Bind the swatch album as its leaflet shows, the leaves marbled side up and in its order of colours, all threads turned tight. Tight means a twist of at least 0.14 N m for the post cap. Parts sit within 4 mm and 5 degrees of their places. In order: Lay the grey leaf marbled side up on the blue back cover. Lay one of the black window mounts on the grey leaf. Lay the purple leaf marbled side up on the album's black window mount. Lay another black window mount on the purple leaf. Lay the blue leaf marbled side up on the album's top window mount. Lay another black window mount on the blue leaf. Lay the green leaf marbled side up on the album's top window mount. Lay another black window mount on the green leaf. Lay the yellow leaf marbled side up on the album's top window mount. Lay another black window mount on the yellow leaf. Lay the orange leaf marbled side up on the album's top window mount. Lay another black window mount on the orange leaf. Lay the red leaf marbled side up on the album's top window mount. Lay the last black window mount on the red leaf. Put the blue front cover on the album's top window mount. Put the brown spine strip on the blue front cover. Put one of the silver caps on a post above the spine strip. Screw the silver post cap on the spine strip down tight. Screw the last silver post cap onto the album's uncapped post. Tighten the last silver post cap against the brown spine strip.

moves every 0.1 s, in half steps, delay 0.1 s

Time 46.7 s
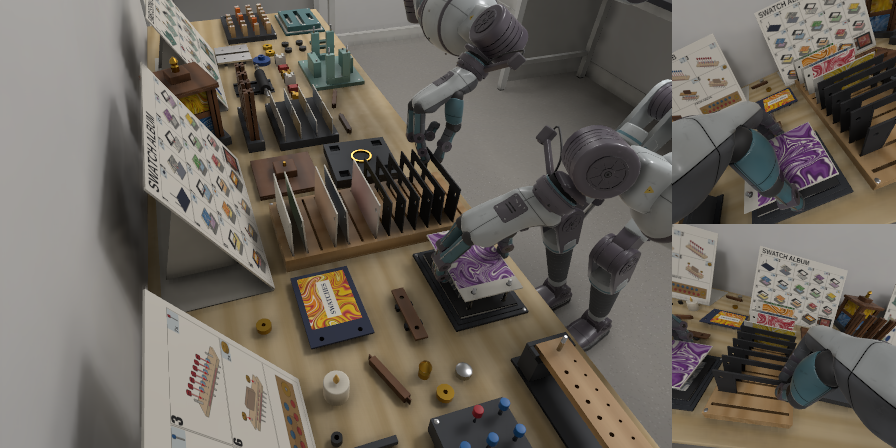C543 R550636449500595469400497493000t521545653i524571656m509555593e561600582 L559648387495598518595500531099t520503654i530384655m506385654e695623361

Ri501494499 L500534498
Rt500501500 L500524500
Rt501506498i502491497m500500499 L500512500502500500500
Rt501513495i502485495m500499496 L500504500
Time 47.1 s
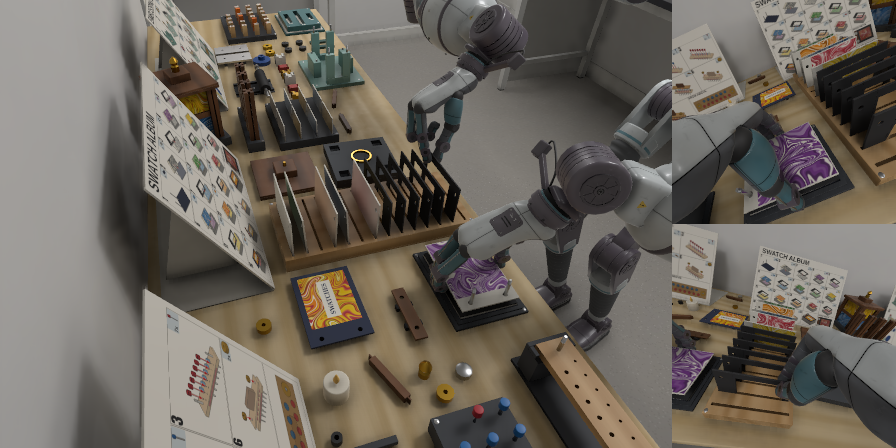C543 R550636449500595470400497493000t521548653i525567655m509555592e561600582 L559653387495598519595498531099t520503654i530384655m506385654e696625362

Rt502518493i503481493 L500502500500500500500
Rt502518493m500500496
Rm500500496 Lt501490502i499509501m500502501
Rm500500496 Lt500497500i500503500m500501500
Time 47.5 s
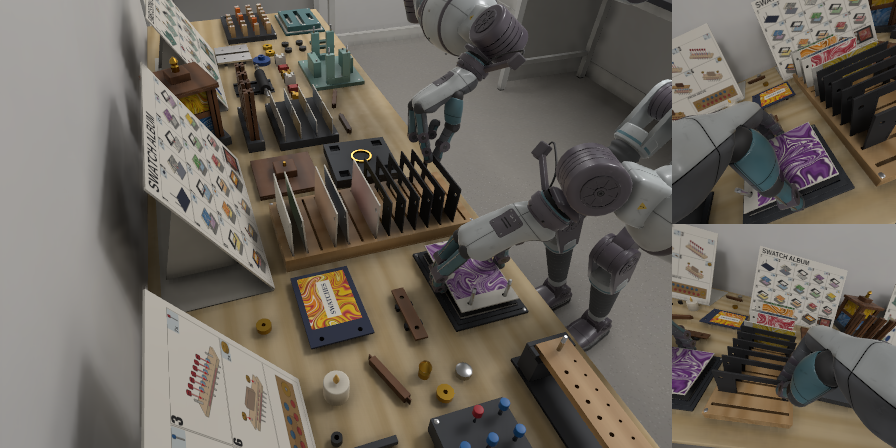C543 R550636449500595470400497493000t521549653i526566655m509554587e561600582 L558653387495598519595499531099t520504654i529384655m506385655e696625362

Rm500500496 Lt500499500i500499500m500500499
Lt500500501m500499500
Rm500500496 Lt500500501i500499500m500499500
Lt500501500m500499500
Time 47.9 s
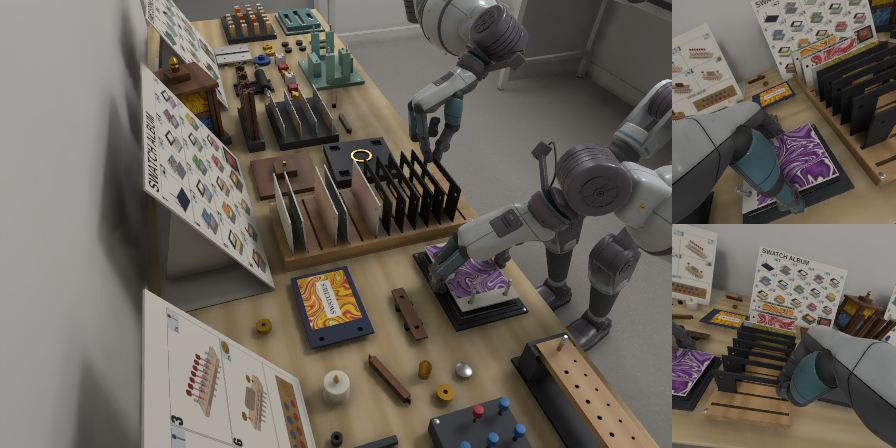C543 R550636449500595470400497493000t521549653i526566655m509554582e561600582 L559653387495598519595499531103t520506654i530382655m506383654e696626362

Lt500502499i500497500m500497500
Rt503518494m500501498 Lt501507498i500491500m500490500
Lt501512496i500490499m500483499
Lt501515494i500489496m500485497
